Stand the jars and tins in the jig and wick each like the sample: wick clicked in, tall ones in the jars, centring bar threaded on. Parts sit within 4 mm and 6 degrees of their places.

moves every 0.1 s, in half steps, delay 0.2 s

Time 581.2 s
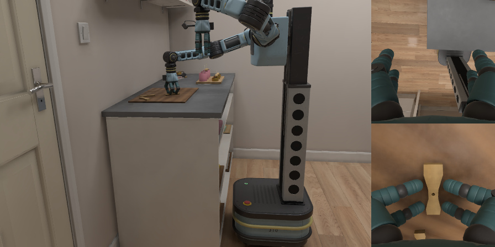C516 R482587714501600500535500406024t519480609i519520609m481520609r481480609e549526750 L523520615500600500515500599112t519566631i519434631m481434631r481566631e568486557

hold
hold
Rt500505500i500495500m500495500r500505500
hold
Rt500505500i500495500m500495500r500505500
Rt500501500i500499500m500499500r500501500
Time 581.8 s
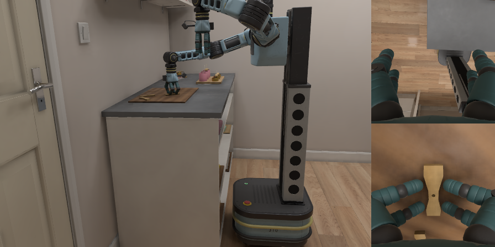C516 R482587714500600500535500406023t519481610i519520609m481520609r481480609e549526750 L523520615500600500515500599112t519566631i519434631m481434631r481566631e568486557

Rt500503498i500496498m500496498r500504498
hold
Rt500503498i500496498m500496498r500504498
Rt500502499i500496498
Rt500503499m500497498r500503498
R502498500i500495498m500496498r500504498
R502492500500502500500t500504498i500494497m500495497r500505497
R504484500i500494496
R512480497500508500500
R525482490500516500500i500494496
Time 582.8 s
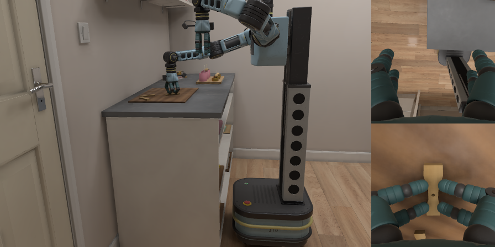C516 R482587714501600500535500406011t519487609i519514609m481514608r481487608e549526750 L523520615500600500515500599112t519566631i519434631m481434631r481566631e568486557

R542490481500526500500m500496498
R556496474500536500500t500503498i500495497r500504498
R567498469500542500500
R571500468500546500500
R573498466500548500500
